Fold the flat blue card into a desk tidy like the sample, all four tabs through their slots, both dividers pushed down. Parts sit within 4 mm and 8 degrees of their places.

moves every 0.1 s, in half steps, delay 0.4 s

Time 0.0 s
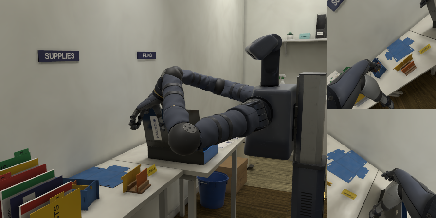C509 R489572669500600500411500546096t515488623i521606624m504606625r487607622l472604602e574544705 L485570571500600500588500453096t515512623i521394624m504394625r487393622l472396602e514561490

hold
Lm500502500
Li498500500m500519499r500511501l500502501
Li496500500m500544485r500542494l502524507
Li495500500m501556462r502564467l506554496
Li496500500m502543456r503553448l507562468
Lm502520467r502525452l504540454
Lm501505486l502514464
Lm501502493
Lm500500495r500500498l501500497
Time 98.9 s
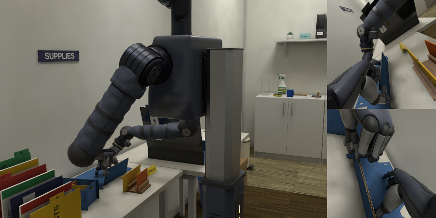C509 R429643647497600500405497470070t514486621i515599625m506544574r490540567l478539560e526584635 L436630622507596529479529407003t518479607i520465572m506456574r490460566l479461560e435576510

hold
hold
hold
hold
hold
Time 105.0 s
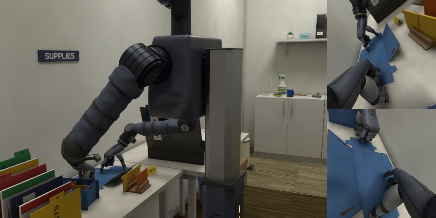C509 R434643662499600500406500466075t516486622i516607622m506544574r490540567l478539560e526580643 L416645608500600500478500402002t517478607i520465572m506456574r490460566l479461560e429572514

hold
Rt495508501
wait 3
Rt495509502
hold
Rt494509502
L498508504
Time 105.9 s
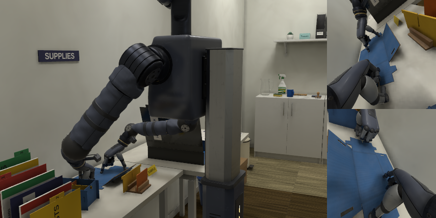C509 R434643662499600500406499466075t515485621i515604624m506544574r490540567l478539560e526580643 L416645608500600500478500402002t517478607i520465572m506456574r490460566l479461560e429572514

L497520507
L498524508
L502516513
L503508515
L503506515
L502506511
hold
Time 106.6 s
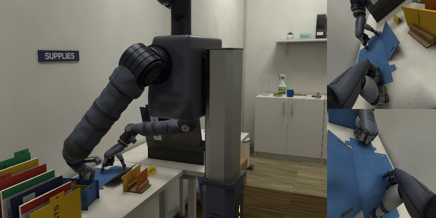C509 R434643662498600500406498466075t515484621i515603624m506544574r490540567l478539560e527580643 L415648608500600500478500402002t517478606i520465572m506456574r490460566l479461560e430572516

Rt495508501 L501506509503500498500
Ri502488503 L501500509512500497500
L501496509521500496500
L501492509524500493500
Rt494508501 L501488509524500493500
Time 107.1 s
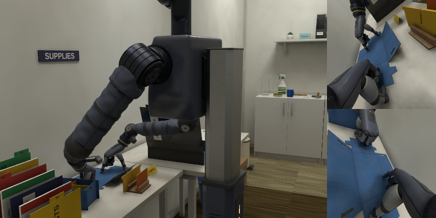C509 R434643662498600500406498466074t514485622i515603624m506544574r490540567l478539560e527580643 L416647610500600500478500402003t516479607i520465572m506456574r490460566l479461560e431572517

L502484511523500494500
Rt493509501 L503482512518500495500
Rt496508501 L502484513512500497500
L502488513508500497500
Rt498508501 L503490515506500498500
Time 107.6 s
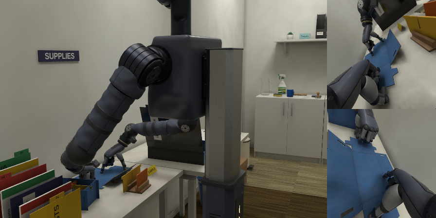C509 R434643662498600500406498466074t515485621i515604624m506544574r490540567l478539560e527580643 L416645610504598519478519404005t516480608i520465572m506456574r490460566l479461560e433575512

Ri502488503 L503488515
Rt498508501 L504486517503498498500
L502486518
Rt498508502 L505488518503500498500
Rt499508502 L506486520
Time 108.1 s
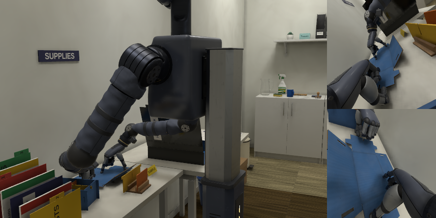C509 R434643662498600500406498466074t514485621i515603624m506544574r490540567l478539560e527580643 L417641611506596528478528407005t517481608i520465572m506456574r490460566l479461560e435576508

L506486520504500499500
Rt499509502 L504486521
L504490521503500498500
L506490523
Rt500509502 L507492522503500498500
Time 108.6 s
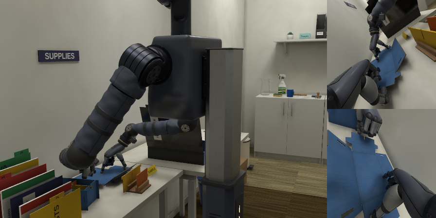C509 R434643662498600500406498466075t514484621i515603624m506544574r490540567l478539560e527580643 L417637612507595530479530407005t517481608i520465572m506456574r490460566l479461560e434576507

L506494520
hold
hold
hold
hold
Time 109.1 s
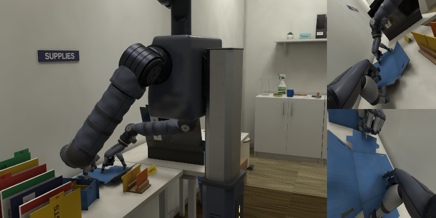C509 R434643662498600500406498466074t514484621i515603624m506544574r490540567l478539560e527580643 L418633614507594532479533408004t517479606i520465572m506456574r490460566l479461560e434576507

hold
Ri503488503
Rt501509502
hold
hold
hold
hold
Rt501510502i502488503
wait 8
Rt502509503
Lm500504502r500503503
Lm500499507r500498508
Rt502511503 Lm499497509r499498508
Ri501489502 Lm499496509r499498509
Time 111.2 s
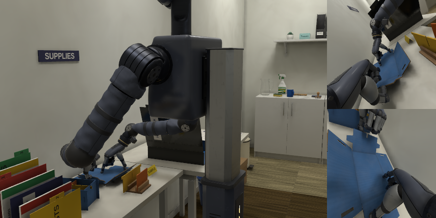C509 R434643662498600500406498466074t514485621i516603624m506544574r490540567l478539560e527580643 L418633615507594532479533408003t517479606i520465572m506456574r490460566l479461560e434576508

Rt502510502 Lm499496509r498497508
Lm500495509r499496508
Rt502509502 Lm500494509r500496509
Rt502508502 Lm500493508r500495508
Lm499493508r500494508
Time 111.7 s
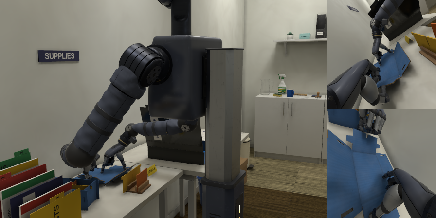C509 R434643662498600500406498465074t514485621i515603624m506544574r490540567l478539560e526580643 L418633615507594532479533408004t517479606i520465572m505455584r489459576l479461560e434576508

Rt502508502 Lm500492508r500493508
Lm500491507r500493508
Rt502508502 Lm500491507r500492507
Lm500490507r500491507
Lm500489506r500491507
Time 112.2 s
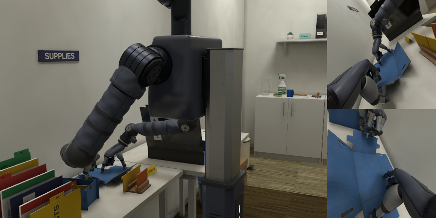C509 R434643662498600500406498465074t514485621i515603624m506544574r490540567l478539560e526580643 L418633615508594532479533408008t517479606i520465572m505445598r488452589l479461560e434576508

Lm500489505r500490506
Lm500488505r500490505
Lm500489504r500490505
L504506514m500491504r500493504
L508500519m500493503r500495504
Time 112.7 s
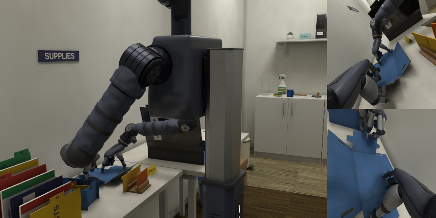C509 R434643662498600500406498465074t514485621i515603624m506544574r490540567l478539560e526580643 L418633615508594532479533408016t517479606i520465572m505430609r488439601l479461560e434576508

L510496522502498499500m500495503r500496503
Rt503507502 L512498526500498500500m500496503r500496503
L512500526496500501500m500496503r500496503
L512504526494500502500m500496503r500497503
Rt503507501 L511508527491500501500m500496503r500497503e493492522
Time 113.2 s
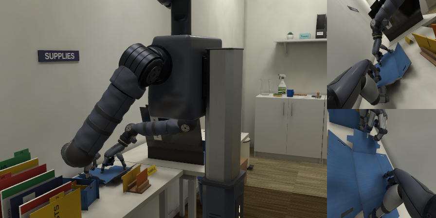C509 R434643662498600500406498465074t514485621i515603624m506544574r490540567l478539560e526580643 L419631616507594532479533408023t517479605i520465572m505416615r488427608l479461560e434575508

Ri502489503 L511514527488500501500m499496503r500497503e492490527
L509518525484500501500m499496502r500496503
Rt503508502 L510526522480502499500m500495502r500496503
L509532521479502497500m500495502r500496502
L508536516478502496500m500495502r500496502
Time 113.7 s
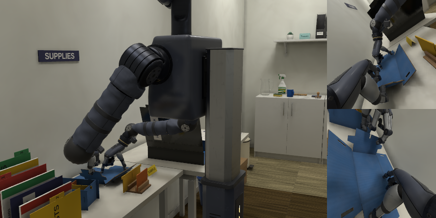C509 R434643662498600500406498465074t514485621i515603624m506544574r490540567l478539560e526580643 L421629620506596529480529406025t517477605i520465572m505410619r488422612l479461560e432574511

Rt504508503 L506540513478500496500m500495502r500496502
L504542507479500497500m500495502r500496502
L502544503480500499500m500495501r500496502
L502546499480500499500m500495501r500496502
Rt504508502 L501546497480500499500r500496502
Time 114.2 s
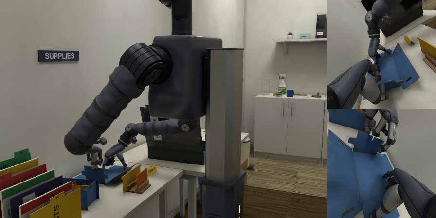C509 R434643662498600501406498465073t514485621i515603625m506544574r490540567l478539560e526580643 L423628625508599511479512403024t518472603i520465572m504401623r488415617l479461560e429570521

Rt504507501 L497546495478500500500r500495501
L494548492478500500500r500495501
Rt504506501 L493550490478500500500r500495501
Rt505506502 L494550487477500498500r500495501
Rt504506502 L493552486477500498500r500495501
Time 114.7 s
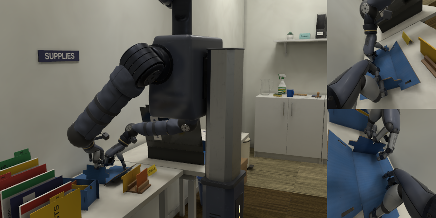C509 R434643662498600500406498465073t514486622i516602625m506544574r490540567l478539560e526580643 L425630627509599495479497402021t519465600i520465572m504394625r488408620l479461560e429566531

Ri501489502 L492552484476498499500r500495500
Ri500490502 L496530498477498501500r499495500e509478547
L498516504478500503500r499495500e506468549
Rt503507502 L498516504488500503500r500496500e508480533
R508526497i500491502 L496526498e507496514
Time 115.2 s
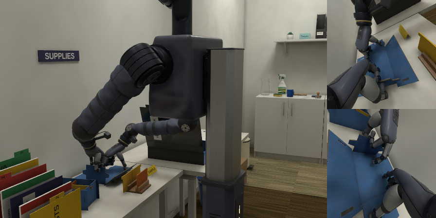C509 R434643662498600500406498465072t515485621i516601625m506544574r490540567l478539560e526580643 L425634626508597479479481404027t518471604i520465570m504394625r488400622l479461560e430563540

R506512498 L496536493m499496501r500499500e511500512
R506496501t503506501 L495540489m498497501e512504514
R502482503499498498500 L496538486490500499500m496495501r498495499e514502514
R498478504t499500500i500501500 Lm493493500r496492499
R493488504t497497500i499511497 Lm491492500r495491498
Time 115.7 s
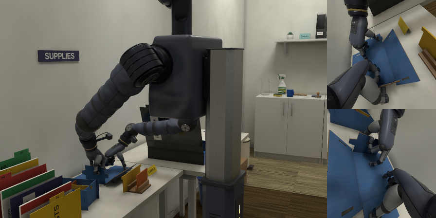C509 R434643662498600500406498465071t515487622i515601625m506544574r490540567l478539560e526580643 L425638626507595469480471407032t517479607i520465572m505398624r488395622l479461560e432558548

Ri499513497
Rt498498500 Lm500493500r499493498
R496506505i500505499 Lm503493501r500490497
Rt500499500 Lm505494501r499489497
Lm505495501r497488497
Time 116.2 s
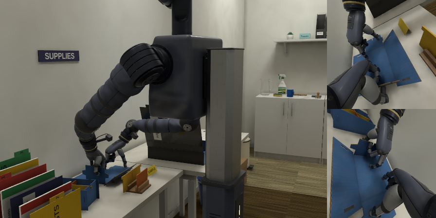C509 R435638662498600500407499464067t516489623i516598626m506544574r490540567l478539560e529579644 L425638627506596472479474406031t516479607i520465572m503399624r488397622l479461560e431558547

Lm504496501r495489497
Lm502496502r492489497
hold
R496506505498502501500t500505501i500495501
R498502508499508498500t500512501i500488501 L503534486480500499500
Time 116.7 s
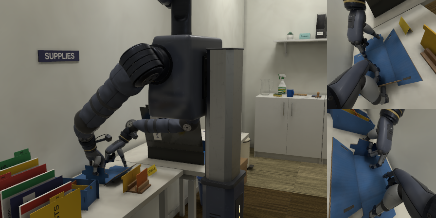C509 R435638662499600500407499464072t515487623i515604624m506544574r490540567l478539560e529579644 L424639627506596472480474406032t516479607i520465572m506398624r490394621l479461560e431558547

R501496512499516498500t500512501i500488501 L503532486
R501490516499524498500t500512499i500492499 L502534484480500499500
R502488521501530497500t500511493i500492490 L502534484
R502488521501534497500t500513486i500489484
R503494519499536498500t501511484i501489483
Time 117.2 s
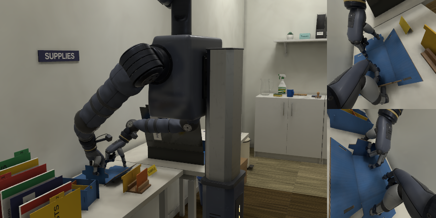C509 R435638662499600500405499468059t515495624i515595626m506544574r490540567l478539560e529579644 L424638627505596472481473406032t516479607i520465572m506399624r487391621l479461560e431558547

R501502519499538498500t501511488i501490490
R502508518498538497500t500504496i500499500r500500499l501500499
R501508516498536497500t500511496i501493498m500500498r500500497l501500498
R501508516499536498500t500504499i500497499m501500500r501500500l501500500
R501510516499538498500t500506498i501491496m500500499r500500499l500500499
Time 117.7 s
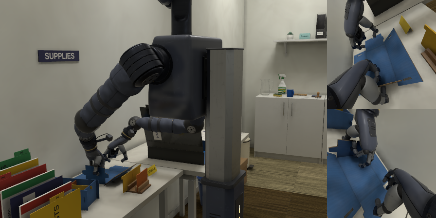C509 R437634667500600500400500498032t516514610i516578609m506544574r490540567l478539560e534581642 L424638627505596471481472406032t516479607i520465572m506399624r487391621l479461560e431558548

R501510516499538498500t501511497i502487495m500500497r500501498l500500498
R501510516499536496500t500498500i500498500m500500501r500500501l500500501
R501510516499536496500t501503499i501497499m500500499r500500499l500500499
R501510516499538498500t500493502i499508503m500500502r500500502l500500502
R501510516499538498500m500500502e492506484
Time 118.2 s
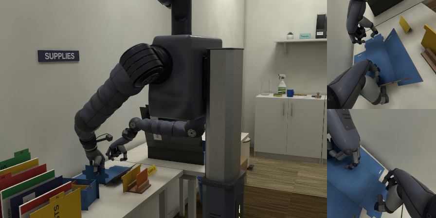C509 R439635670501600498406501533018t516524606i517570607m506544573r490540565l479539559e534585634 L424638627505596471481472406032t516479607i520465572m506399624r487391621l479461560e431558548

R501508516499536498500m500500502e494500499
R502508518499536498500e494498502
R501510516498536497500e489498502
R501510516498538497500e489498505
R501510516499538498500e487498506
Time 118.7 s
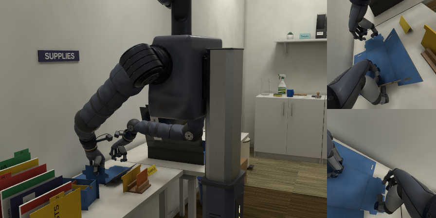C509 R440636673502600497423503564019t517523606i517570607m506543574r490540566l478539560e531587627 L424638627505596471481472406032t516479607i520465572m506399624r487390621l479461560e431558548

R501510516499536498500e487496509
R501510516498536497500e483494511
R502510518498538497500e482492512
R503510515499536498500e480494506
R500508514499534498500e481494508
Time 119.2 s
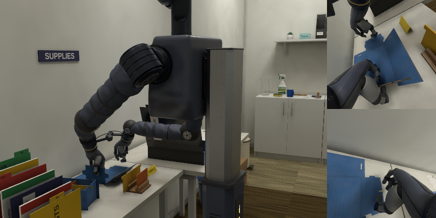C509 R442638676501600495450505587021t517522607i517571608m506543574r490540566l478539560e529587628 L424638627505596471481472406032t516479607i520465572m506399624r487391621l479461560e431558548

R501510512498528497500e483494511
R501516512498522497500e484496506
R499530510499512498500e487498499
R497536507500504500500
R496526505500502500500
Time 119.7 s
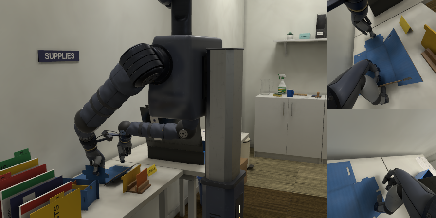C509 R443639680501600494482506598021t517522607i517571608m506543574r490540566l478539560e524585630 L424638627505596471481472406032t516479607i520465572m506399624r487391621l479461560e431558548

hold
hold
hold
hold
hold
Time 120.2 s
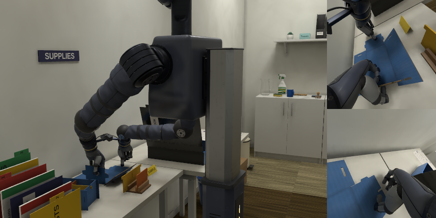C509 R444644680501600493490507599021t517522607i517571608m506543574r490540566l478539560e521585631 L424638627505596471481472406032t516479607i520465572m506399624r487391621l479461560e431558548

R494508506
R494510509
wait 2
R498518504e502496511
R497528502e504494517
R496522498e502496511
R492512491
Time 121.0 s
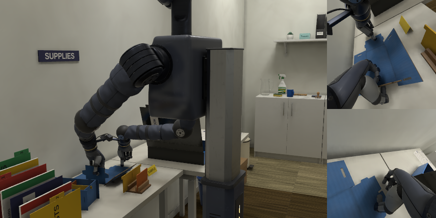C509 R443644681501600493490507599021t517522607i517571608m506543574r490540566l478539560e520584631 L424638627505596471481472406032t516479607i520465572m506399624r487391621l479461560e431558548

R491510489
R491510489i499501501
R493510493
R494508494496500498500
R493504497487498499500
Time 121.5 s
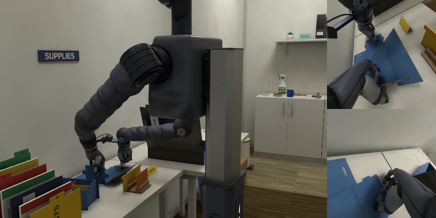C509 R443647680500600494490506599020t516522606i517571607m506543574r490540566l478539560e521583633 L424638627504596471481472406032t516479607i520465572m506399624r487390621l479461560e431558548

R494502499479498497500i500498500
R494498502473500496500i500497500
R494494502471500496500i500496500
R494490502474500498500i501495499
R493488500479498497500i501494499
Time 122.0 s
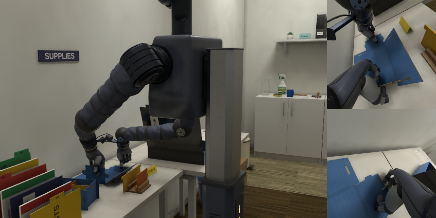C509 R442647679501600493490507599022t517522606i516574608m506543574r490540566l478539560e520583633 L424638627504596471481472406032t516479607i520465572m506399624r487390621l479461560e431558548

R493488497484498498500i501493498
R492492496i501492498
R493494493494500499500
R492494491492498498500i501491497
R492494491i502490497
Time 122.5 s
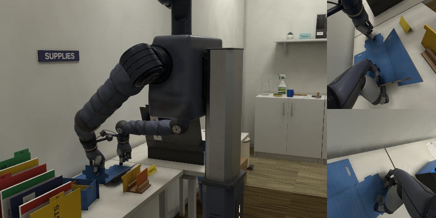C509 R442643678503595470491531595023t517522607i516576609m506543574r490540566l478539560e516581636 L424638627504596471481472406032t516479607i520465572m506399624r487391621l479461560e431558548

R491494489494498499500
R489494488i502489497
R490494485494500499500
R490494485
R490494485494498499500
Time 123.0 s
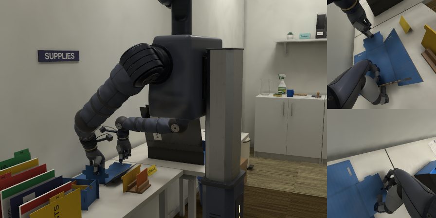C509 R442639678504594465491535593023t517522607i516575608m506543574r490540566l478539560e516580638 L424638627504596471481472406031t516479607i520465572m506400624r487391621l479461560e431558548

R490496485
R490496485494498499500
R488492482494498499500i500496500
R487490477494498499500i500497501
R486490476i500499502
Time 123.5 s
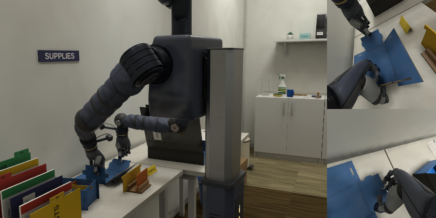C509 R441635676504593463491537592020t517522607i517570606m506543574r490540566l478539560e515580638 L424638627504596471481472406031t516479607i520465572m506399624r487391621l479461560e431558548

R484494477502500499500i499501502
R484496479510500501500i499502501
R486500478518498502500e514508496
R487504477526500502500i500502500e520506501
R486506476528500503500e514508493
